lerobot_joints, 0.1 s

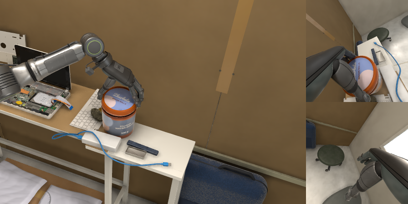R joints 28 47 96 43 -84 12, 687 -494 233, 0 0 -100, 100 0 0, 114, tips 18 -13 147, 25 124 148, 5 125 149, -15 125 145, -33 123 122. L joints 25 49 79 66 -76 -31, 668 539 159, -3 1 -100, -87 50 3, 114, tips 18 21 142, 25 -128 147, 4 -128 148, -14 -125 145, -33 -119 125. Torso joints 762. Camera 262 -434 1067, 37 66 -65, 90 -42 9
{"right_j1.pos": 27.7, "right_j2.pos": 46.8, "right_j3.pos": 96.3, "right_j4.pos": 42.8, "right_j5.pos": -84.3, "right_j6.pos": 12.4, "right_grip.pos": 100, "right_thumb_x.pos": 17.7, "right_thumb_y.pos": -12.6, "right_thumb_z.pos": 147.0, "right_index_x.pos": 25.1, "right_index_y.pos": 124.1, "right_index_z.pos": 148.4, "right_middle_x.pos": 4.7, "right_middle_y.pos": 124.6, "right_middle_z.pos": 149.1, "right_ring_x.pos": -14.9, "right_ring_y.pos": 125.1, "right_ring_z.pos": 144.7, "right_little_x.pos": -33.4, "right_little_y.pos": 122.9, "right_little_z.pos": 122.4, "left_j1.pos": 25.1, "left_j2.pos": 49.4, "left_j3.pos": 78.6, "left_j4.pos": 65.9, "left_j5.pos": -75.9, "left_j6.pos": -31.0, "left_grip.pos": 100, "left_thumb_x.pos": 18.4, "left_thumb_y.pos": 21.0, "left_thumb_z.pos": 142.3, "left_index_x.pos": 25.5, "left_index_y.pos": -127.9, "left_index_z.pos": 147.0, "left_middle_x.pos": 4.2, "left_middle_y.pos": -128.0, "left_middle_z.pos": 148.1, "left_ring_x.pos": -14.3, "left_ring_y.pos": -125.0, "left_ring_z.pos": 145.0, "left_little_x.pos": -33.1, "left_little_y.pos": -118.6, "left_little_z.pos": 124.7, "t1.pos": 762.0}

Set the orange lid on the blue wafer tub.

{"right_j1.pos": 27.6, "right_j2.pos": 46.8, "right_j3.pos": 96.4, "right_j4.pos": 42.8, "right_j5.pos": -84.3, "right_j6.pos": 12.4, "right_grip.pos": 100, "right_thumb_x.pos": 17.7, "right_thumb_y.pos": -12.6, "right_thumb_z.pos": 147.0, "right_index_x.pos": 25.1, "right_index_y.pos": 124.1, "right_index_z.pos": 148.4, "right_middle_x.pos": 4.7, "right_middle_y.pos": 124.6, "right_middle_z.pos": 149.1, "right_ring_x.pos": -14.9, "right_ring_y.pos": 125.1, "right_ring_z.pos": 144.7, "right_little_x.pos": -33.4, "right_little_y.pos": 122.9, "right_little_z.pos": 122.4, "left_j1.pos": 28.2, "left_j2.pos": 47.1, "left_j3.pos": 76.4, "left_j4.pos": 60.4, "left_j5.pos": -81.1, "left_j6.pos": -30.8, "left_grip.pos": 100, "left_thumb_x.pos": 18.1, "left_thumb_y.pos": 17.6, "left_thumb_z.pos": 143.3, "left_index_x.pos": 25.4, "left_index_y.pos": -123.9, "left_index_z.pos": 148.5, "left_middle_x.pos": 4.2, "left_middle_y.pos": -125.0, "left_middle_z.pos": 148.6, "left_ring_x.pos": -14.4, "left_ring_y.pos": -124.8, "left_ring_z.pos": 145.1, "left_little_x.pos": -33.3, "left_little_y.pos": -121.3, "left_little_z.pos": 123.4, "t1.pos": 762.0}
